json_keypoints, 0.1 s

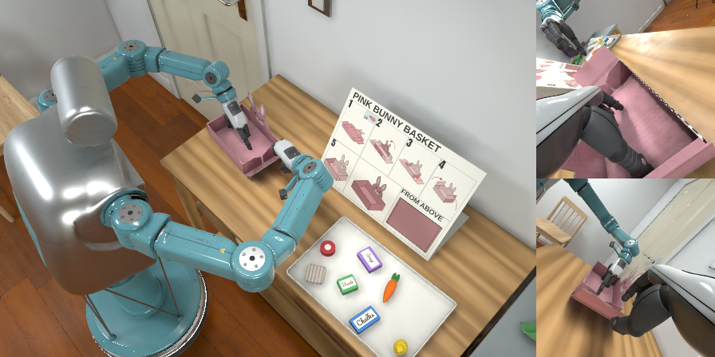R 551 -218 124, 5 43 -90, 16 89 43, 20, tips 15 22 124, 15 71 125, 6 43 74. L 551 16 11, 0 0 -100, 0 100 0, 73, tips 15 13 122, 15 -106 124, 7 -44 75. Base. Camera 109 -930 1268, 27 49 -83, 80 -59 -8
{"right": {"points": [545.0, -268.8, 232.0, 547.4, -235.4, 115.0, 553.7, -199.8, 132.1], "thumb": [15.1, 22.3, 124.4], "index": [15.1, 71.3, 125.2], "middle": [6.3, 43.4, 74.4]}, "left": {"points": [550.7, 16.7, 131.3, 551.1, 63.0, 11.2, 551.5, -30.1, 11.4], "thumb": [15.4, 13.4, 122.5], "index": [15.4, -105.6, 123.8], "middle": [6.5, -43.8, 74.6]}, "base": [0.0, 0.0, 0.000]}

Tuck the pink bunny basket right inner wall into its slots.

{"right": {"points": [551.3, -291.2, 212.8, 551.4, -250.4, 98.1, 552.3, -214.8, 118.0], "thumb": [14.9, 21.7, 124.5], "index": [14.9, 71.8, 125.3], "middle": [6.2, 43.4, 74.7]}, "left": {"points": [551.3, 17.4, 122.8, 551.1, 62.5, 2.9, 551.4, -27.2, 2.7], "thumb": [14.4, 9.4, 123.5], "index": [15.7, -105.2, 123.8], "middle": [6.5, -44.0, 74.8]}, "base": [0.0, 0.1, 0.000]}
